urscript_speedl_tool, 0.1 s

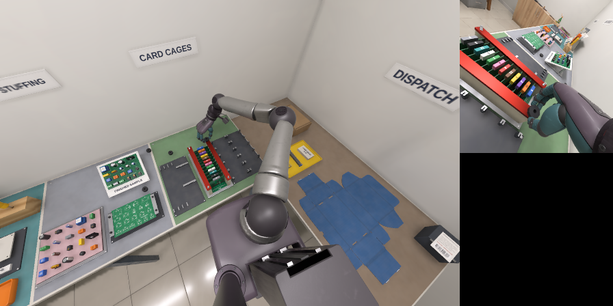R -138 717 575, 0 100 0, -82 0 -57, 21, tips 16 29 124, 23 66 125, 6 64 125, -10 43 56, -22 42 51. Base. Camera 824, 0 84 55, 100 0 0

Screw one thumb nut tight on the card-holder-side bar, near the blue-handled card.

speedl(in_tool([0.003, -0.008, 0.006, -0.01, 0.00, 1.39]), a=5)
rq_move(240)
set_thumb([0.000, 0.000, 0.000])
set_index([0.000, 0.000, 0.000])
set_middle([0.000, 0.000, 0.000])
set_ring([0.000, 0.000, 0.000])
set_little([0.000, 0.000, 0.000])
set_base([0.000, 0.000, 0.00])
